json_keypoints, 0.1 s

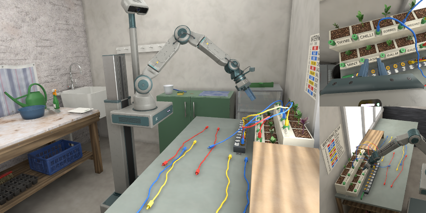R 698 161 206, 56 -8 -83, -15 -99 -1, 24. Base. Camera 718 -1151 472, -42 88 -23, 91 42 -6
{"arm": {"points": [631.1, 169.5, 304.8, 701.2, 182.3, 205.8, 694.5, 138.8, 205.2]}, "base": [0.0, 0.0, 0.000]}

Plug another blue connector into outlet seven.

{"arm": {"points": [598.7, 178.3, 311.7, 651.3, 199.5, 203.7, 649.0, 155.5, 202.9]}}
